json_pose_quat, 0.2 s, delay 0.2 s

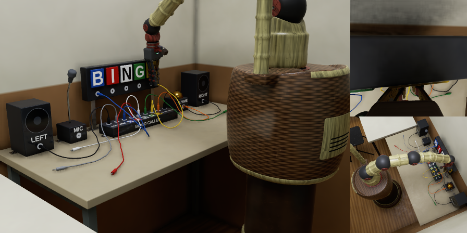R 822 -66 962, 9 -12 -99, 15 -98 13, 11. Base. Camera -697 1089 1308, 73 -62 -27, -65 -76 0
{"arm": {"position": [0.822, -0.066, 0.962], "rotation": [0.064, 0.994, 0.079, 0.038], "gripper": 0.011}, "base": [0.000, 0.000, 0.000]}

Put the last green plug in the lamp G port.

{"arm": {"position": [0.821, -0.067, 0.962], "rotation": [0.063, 0.994, 0.079, 0.038], "gripper": 0.026}}
